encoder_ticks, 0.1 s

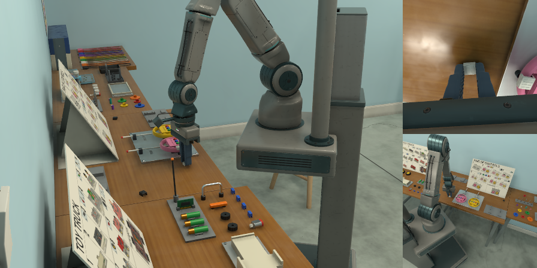R joints -30 28 11 135 -15 19 10, 329 227 18, 0 0 -100, 69 -72 -1, 17. Torso joints 471. Base. Camera -94 1601 674, 24 -90 -37, -97 -25 -3
1706,2361,2174,3580,1878,2263,2166,17,471,0,0,2048

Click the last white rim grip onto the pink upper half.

1710,2352,2180,3581,1881,2272,2163,7,471,0,0,2048
